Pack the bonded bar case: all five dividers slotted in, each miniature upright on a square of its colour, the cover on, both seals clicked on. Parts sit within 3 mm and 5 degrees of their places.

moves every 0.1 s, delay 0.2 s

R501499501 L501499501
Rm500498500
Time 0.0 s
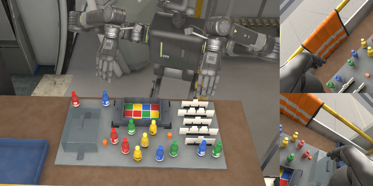C546 R471693467500600500473500404096t515488623i521606624m504606625r487607622l472604602e427681539 L559687440500600500527500596096t515512623i521394624m504394625r487393622l472396602e635674478

Ri498500500m500481499r500489501l500498501
R500499501i496500500m500456485r500458494l502476507
Ri495500500m502445462r502437467l506446496
Rm502459456r503449447l507439468
Ri498500500m502483469r502477457l505462455
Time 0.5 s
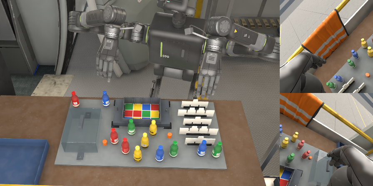C546 R471693467500600500473500404080t515488623i517606624m504561609r488562613l474577609e427681539 L559687440500600500527500596096t515512623i521394624m504394625r487393622l472396602e635674478

Rm501496487l501489465
Rm500499494l500500486
Rm500500496r500500498l501500497
Rm500500497r500500498l501500498
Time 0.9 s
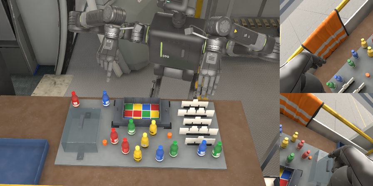C546 R471693467500600500473500404072t515488623i515605624m506544577r490539570l478538563e427681539 L559687440500600500527500596096t515512623i521394624m504394625r487393622l472396602e635674478

Rr500500498 Li501500500r500511501l500502501
Rr500500498l500500498 Li502500500m501500500r500542494l502524507
Rr500500498 Li502500500m502500500r502563467l506554496
Rl500500499 Lr503551448l507561468
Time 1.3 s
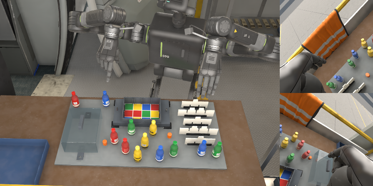C546 R471693467500600500473500404072t515488623i515605624m506544575r490539568l479538561e427681539 L559687440500600500527500596096t515512623i522395624m504394625r487410622l472402605e635674478

Rr500501499l500501499 Lr502523457l505539455
Rr500501499 Ll501510465
Ll500499484
Lr500500498
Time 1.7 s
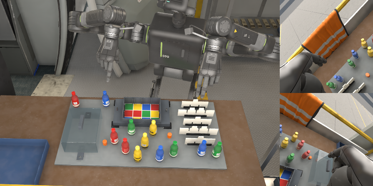C546 R471693467500600500473500404072t515488623i515605624m506544575r490540567l479539560e427681539 L559687440500600500527500596096t515512623i523394624m506394625r490460571l478461564e635674478

Lr500499496l501500497 B497498506
Lr500500498 B491493520
Lr500500498 B482487539
Lr500500498 B475481555
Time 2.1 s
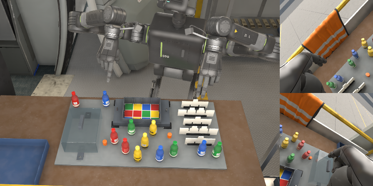C546 R473693466500600501475501403072t515488623i515605624m506544575r490540566l479539560e427681538 L561687441500600500525500597096t515512623i523394624m506394625r490460568l479461560e636674481

B472479561
B472479560
L498500499 B477483549
B485489532
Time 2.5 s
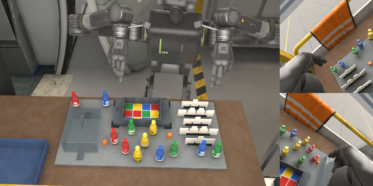C546 R485692469500600500491500400072t515488623i515605624m506544575r490540566l479539560e428681531 L576686459500600500509500600096t515512623i523394624m506394625r490460566l479461560e644674509

hold
hold
hold
hold
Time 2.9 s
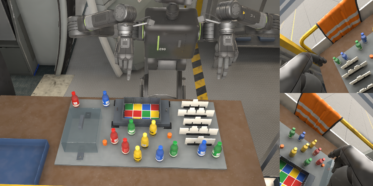C546 R488693468500600500497500400072t515488623i515605624m506544575r490540566l479539560e428681528 L580687463500600500503500600096t515512623i523394624m506394625r490460566l479461560e645674518

hold
hold
hold
hold
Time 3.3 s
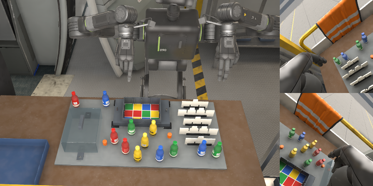C546 R489693468500600500497500400072t515488623i515605624m506544575r490540566l479539560e428681528 L580687464500600500503500600096t515512623i523394624m506394625r490460566l479461560e645674518

hold
R494502503t500504501i500497501 L498502502t500496501i501507501m500504500
R486505507t500509501i500491501 L496504504t500491501i501513501m500509500
R473510511499500500500t500511501i500489501 L494506504t500489501i500514501m500512500
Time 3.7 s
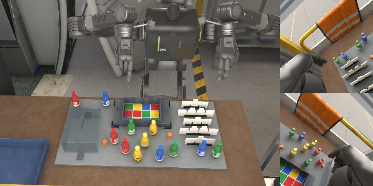C546 R488693468500600500497500400071t515489623i515605624m506544575r490540566l479539560e428681528 L580687463500600500503500600096t515511623i523396625m506395625r490460566l479461560e645674518

R464514514t500513500i500488500 L493507503t500487500i500512500m500512500
R458517515498500500500t500512500i500487500 L493514503499500500500t500488500i500511500m500512500
R458517515t500513500i500487500 L493520503t500487500i500511500m500512500
R459517515499500500500t500514500i500487500 L495524503t500486500i500511500m500512500
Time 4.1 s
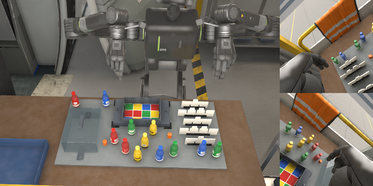C546 R475699473500600499497499400047t515504624i516589625m506544575r490540566l479539560e418689537 L577691464500600500503500600069t515496624i524414626m506410625r490460566l479461560e645675517

R460517515t500513500i500488500 L496525503t500488500i500512500m500512500
R459517515499500500500t500510500i500495500 L497527503499500500500t500490500i500512500m500512500
R460517515t500502500i500496500 L498527503t500491500i500513500m500512500
R459517516499500501500t500501500i500497500 L498528502t500491500i500506500m500512500e506509499
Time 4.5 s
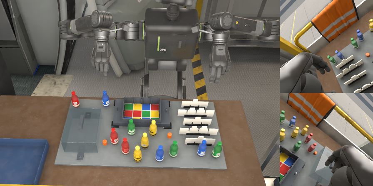C546 R459706478500600497497497400025t515519624i516574625m506544575r490540566l479539560e410699550 L575701465500600499503501600039t515481624i524429626m506425625r490460566l479461560e647679516

R460517515499500501500t500502500 L498528502t500490500i500506500m500505500e505508499
R460517515t501517496i501484496m500500497r500500498l500500498 L499527502499500501500t500497500m500505500
R461516514499500500500t500502500i500498500m500500499r500500499l501500500 L500528502t500496500
R469513512499500500500t501513497i501488497m500500498r500500498l500500498 L500528501t500497499i500503499m500503499
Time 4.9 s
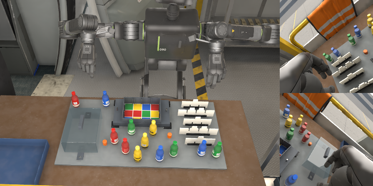C546 R442713484500600496497496400017t515524624i516569625m506544574r490540566l479539559e405709564 L574712466500600498503502600020t515471625i524437626m506435625r490460566l479461560e649683515

R479508508t499493502i499508502m500500502r500500501l500500501 L500528501499500500500t501488497i499506498m500506498r500499498l500500498
R490504504 L500529501t500499500i500500499m500501500r500499500l500500499
L500528501t500495499i499502499m500503499r500500499l500500499
L500528501t499504501i500496501m501497501r500500501l500500501e502508498
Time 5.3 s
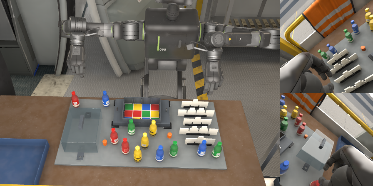C546 R432718487500600495497495400015t515526624i516569625m506544574r490540566l478539559e405713573 L573724466500600497503503600008t516464623i523442624m506441624r490459565l479461559e651688514

L500528501499499500500e503508498
L501526501m500498501r500500501
L501525501499500500500
R501499501 L501525501
